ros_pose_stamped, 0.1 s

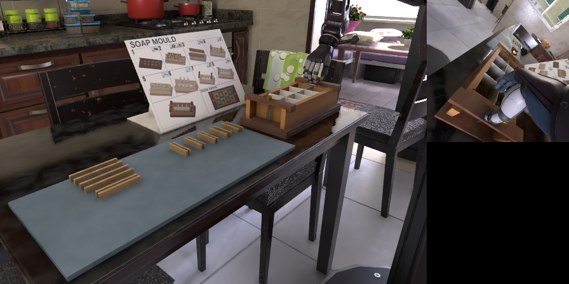R 30 -518 876, 0 0 -100, 91 42 0, 50, tips 10 5 104, 18 67 105, 4 68 105, -10 68 102, -23 70 92. Base. Camera 719 471 1166, -27 -87 -42, -96 30 -1
pose: {position: {x: 0.0300, y: -0.5181, z: 0.8760}, orientation: {x: -0.537, y: -0.843, z: 0.001, w: 0.000}}
gripper: {position: 0.0497}
thumb: {thumb_x: 0.0095, thumb_y: 0.0052, thumb_z: 0.1041}
index: {index_x: 0.0181, index_y: 0.0671, index_z: 0.1051}
middle: {middle_x: 0.0035, middle_y: 0.0679, middle_z: 0.1050}
ring: {ring_x: -0.0103, ring_y: 0.0680, ring_z: 0.1020}
little: {little_x: -0.0234, little_y: 0.0700, little_z: 0.0918}
base: {forward: 0.0000, left: 0.0000, turn_left: 0.000}

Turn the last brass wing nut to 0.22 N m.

pose: {position: {x: 0.0478, y: -0.5161, z: 0.8755}, orientation: {x: -0.515, y: -0.857, z: 0.000, w: 0.000}}
gripper: {position: 0.0356}
thumb: {thumb_x: 0.0150, thumb_y: 0.0098, thumb_z: 0.1041}
index: {index_x: 0.0180, index_y: 0.0671, index_z: 0.1051}
middle: {middle_x: 0.0036, middle_y: 0.0683, middle_z: 0.1054}
ring: {ring_x: -0.0100, ring_y: 0.0684, ring_z: 0.1022}
little: {little_x: -0.0233, little_y: 0.0700, little_z: 0.0918}
